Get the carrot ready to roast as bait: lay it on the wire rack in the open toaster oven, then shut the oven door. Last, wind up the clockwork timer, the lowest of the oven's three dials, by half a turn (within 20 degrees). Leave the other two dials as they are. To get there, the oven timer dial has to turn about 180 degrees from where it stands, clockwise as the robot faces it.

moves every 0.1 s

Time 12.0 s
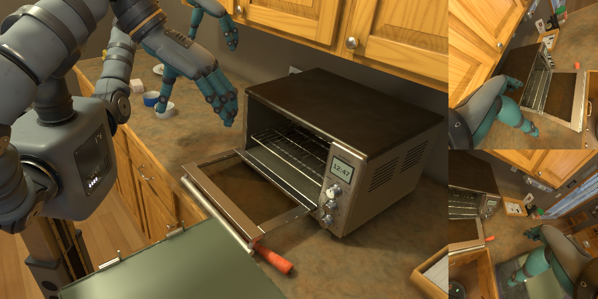C534 R487562370500600500598500482096t515488623i521606624m504606625r487607622l472604602e428545325 L489564468500600500402500518096t515512623i521394624m504394625r487393622l472396602e424560500

R498500499 L498500499r500501500
L500503498499500499500t500494501i500506501m500506500r500506500l500504502
L501508495498501498500t500489501i500511501m500512500r500512500l500509504
L504516492497502497500t500489501i500512501m500512500r500512500
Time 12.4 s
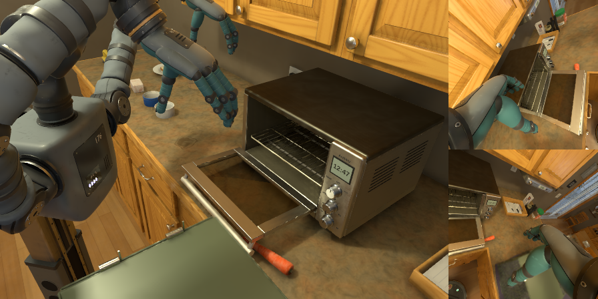C534 R486562370500600500598500482096t515488623i521606624m504606625r487607622l472604602e428545325 L490567466502600498402502519085t515504624i521404626m504403625r487402622l472402605e425562501

L507524488496502495500t500488500i500512500m500512500r500512500
L510533484494503492500t500497500i500501500m500501500r500506500l501505503
L513542481491505491500t500487500i500505500m500503500r500505500l501507503
L515548479490505490500t500497500i500502500m500503500l501507503
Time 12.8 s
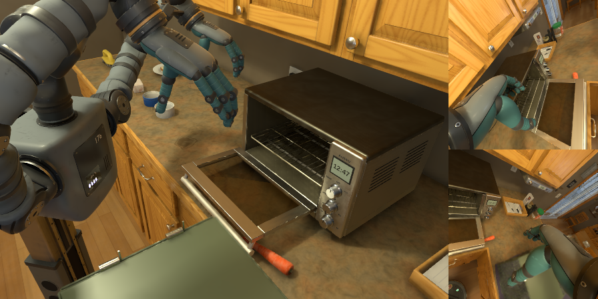C534 R486562370500600500598500482096t515488623i521606624m504606625r487607622l472604602e428545325 L496583459513598487404516523067t515492625i521411626m504409625r488412622l473409609e428576509

L515550477490505489500t500496500i500504500m500505500r500504500
L516551475490506489500i500503500m500505500l500502500
L516552474490506489500t500487499i500506500m500503500e525586492
L516552473490504490500t500499500i500501500l500499500e511578485
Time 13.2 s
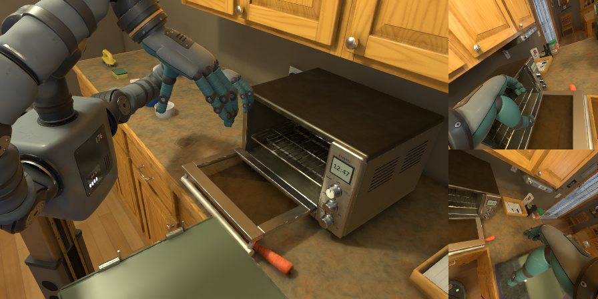C534 R487562370500600500598500482096t515488623i521606624m504606625r487607622l472604602e428545325 L505606448527592470410536527055t515486624i521416626m504414625r488415622l473415610e439610510

L517550472491501491500i500500499m500501500l500501500
L516543470494499494500t500506500i500499500
L514534469497496498500t500503500
L514529470498493501500l499495498
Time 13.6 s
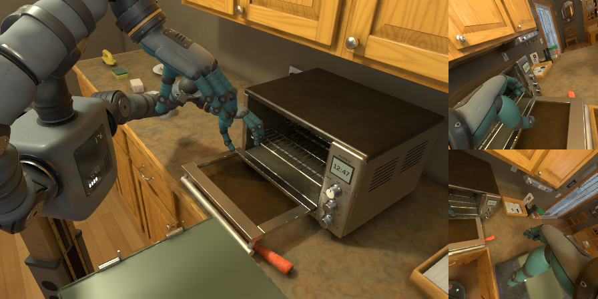C534 R486562370500600500598500482096t515488623i521606624m504606625r487607622l472604602e428545325 L512623435534587464412543521060t515491624i521415626m504415625r488415622l474419611e440627505

L514524471500491503500
L513518470502490505500
L513514470503489505500
L514516465503486507500
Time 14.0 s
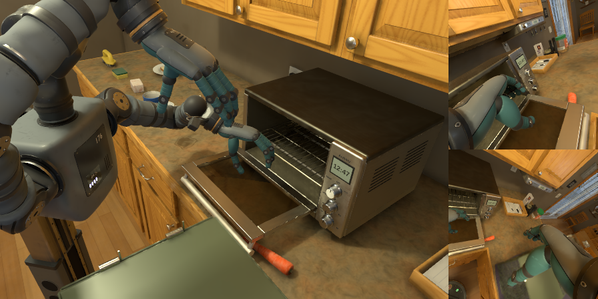C534 R487562370500600500598500482096t515488623i521606624m504606625r487607622l472604602e428545325 L519632422533590471407536507061t515491624i521415626m504415625r488415622l474416611e457633493

L517519456504482510500
L519519448505480512500
L519520445506479513500
L519520447506480513500
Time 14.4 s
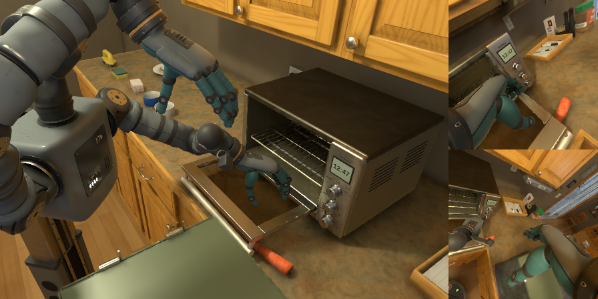C534 R487562369500600500598500482096t515488623i521606624m504606625r487607622l472604602e428545325 L528641400521597487404518480061t515491624i521416626m504415625r488415622l474416611e476636460

L517521453505482511500e516482435
L515522459504483510500e510478445
L513523467503485509500e503482451
L510526473503488507500e498485459
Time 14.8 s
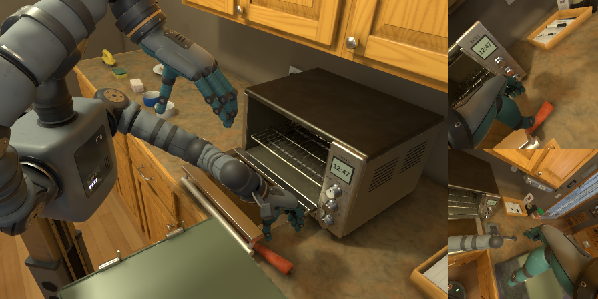C534 R486562369500600500598500482096t515488623i521606624m504606625r487607622l472604602e428545325 L534651383508600497409506458061t515491624i521415626m504415625r488415622l474416611e481628434

L507525483502492505500e498488474
L504521492500495503500e499492487
L501516498e500497496
L499511501e500500501
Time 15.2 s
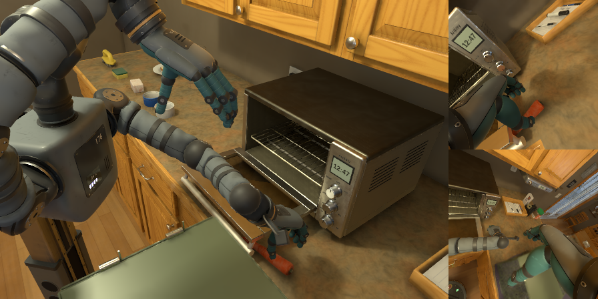C534 R486562369500600500598500482096t515488623i521606624m504606625r487607622l472604602e428545325 L536659379505600499412504452061t515491624i521416626m504415625r488415622l474416611e480624427

L499506503
hold
hold
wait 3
L498499502
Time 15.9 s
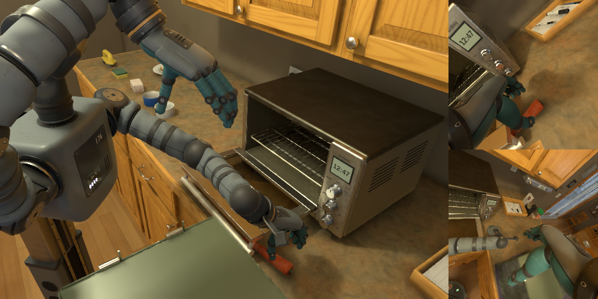C534 R486562369500600500598500482096t515488623i521606624m504606625r487607622l472604602e428545325 L536660379505600499412503452061t515491624i521416626m504415625r488415622l474416611e480625428

L497499502
hold
L499500502
hold
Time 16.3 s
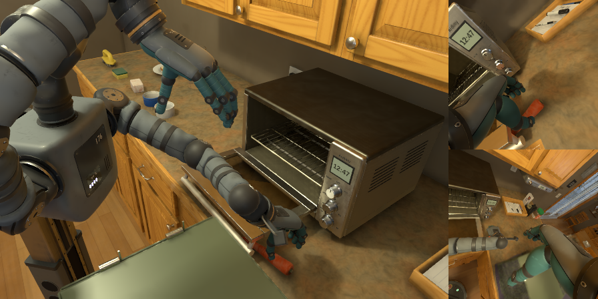C534 R486562369500600500598500482096t515488623i521606624m504606625r487607622l472604602e428545325 L535660379505600498412503452061t515491624i521416626m504415625r488415622l474416611e480625428

Lt500498500i500501500m500502500r500502500l499495499
L498506502501499501500t500495500i500504500m500505500r500505500l499498499e501497498
L497513502502499502500m500505500r500505500l499499499e501496499
L497520503502499502500t500495500i500505500m500505500r500505500l499500499e501497499
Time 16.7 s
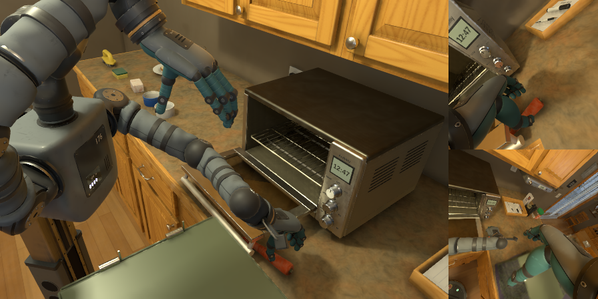C534 R486562369500600500598500482096t515488623i521606624m504606625r487607622l472604602e428545325 L535663380503600500413503452053t515487624i521419626m504419625r488419622l473417611e481624428

L496525504502499501500t500496500i500505500m500505500r500505500l499498498e501498500
L496523504501499501500t500496500i500505500m500505500r500505500e500500501
L497517503t500496500i500506500m500505500r500505500l499493498e499502500
L498511502t500496500i500506500m500505500r500505500
